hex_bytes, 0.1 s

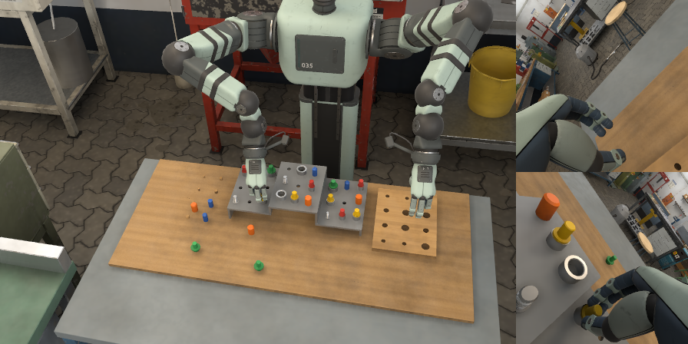R -73 1165 1061, 2 100 0, -6 0 -100, 9, tips 12 26 105, 20 48 105, 5 47 104, -8 35 50. L 304 1050 895, -1 100 0, 14 0 99, 26, tips 12 -19 104, 20 -58 105, 5 -59 105, -8 -34 55. Base. Camera 2103, -5 71 70, 100 7 0

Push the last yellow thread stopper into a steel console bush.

8008027C2800800800CC28007E57F980182F7FB8008328017FF803813800800800800800800ABE800800800800800800800800800800800800800800800
